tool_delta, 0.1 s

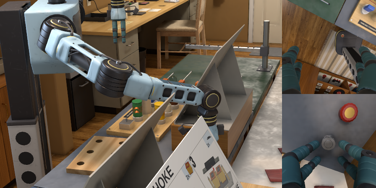R 176 733 1339, -1 100 0, -3 0 100, 35, tips 18 -26 131, 19 26 131, -19 26 131, -19 -25 131. L -119 469 2028, 0 100 0, 2 0 -100, 112, tips 19 66 131, 19 -66 131, -19 -66 131, -19 66 131. Base. Camera 754, -2 34 94, 100 5 0

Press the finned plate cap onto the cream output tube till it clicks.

R501500505500500500492t500502500i500497500m500497500r500503500 L500500500500500500500 B500500500
